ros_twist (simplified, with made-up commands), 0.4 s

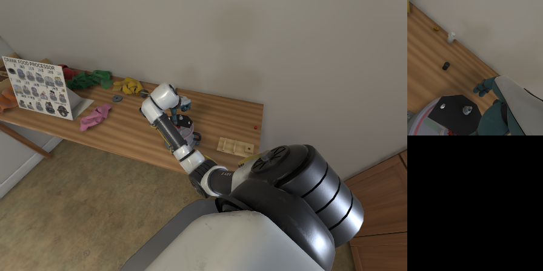R 512 -330 162, 1 0 -100, 52 -85 0, 85, tips 15 -4 124, 23 96 126, 6 97 125, -10 41 62, -21 39 57. Base. Head -43 53. Camera 46 -54 690, 44 -41 -80, -68 -73 0

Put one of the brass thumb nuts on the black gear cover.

twist: {linear: {x: 0.000, y: 0.000, z: 0.041}, angular: {x: 0.00, y: 0.00, z: 0.00}}
gripper: {position: 0.085}
thumb: {thumb_x: 0.000, thumb_y: 0.000, thumb_z: 0.000}
index: {index_x: 0.000, index_y: 0.000, index_z: 0.000}
middle: {middle_x: 0.000, middle_y: 0.000, middle_z: 0.000}
ring: {ring_x: 0.000, ring_y: -0.003, ring_z: 0.007}
little: {little_x: -0.001, little_y: 0.000, little_z: 0.003}
cmd_vel: {linear: {x: 0.000, y: 0.000}, angular: {z: 0.000}}
head: {pan: 0.00, tilt: 0.00}
